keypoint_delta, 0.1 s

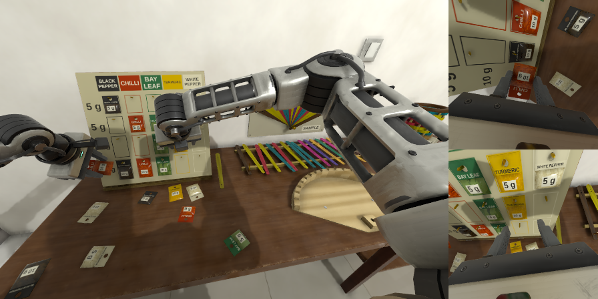R -137 244 429, -17 71 68, 95 -5 29, 58. L -388 291 367, -10 81 58, 4 59 -81, 45. Base. Camera 421, 0 53 85, 100 0 0

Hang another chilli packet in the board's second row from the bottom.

R508526501502523466499524475 L528492504473486519522494504 B500500500
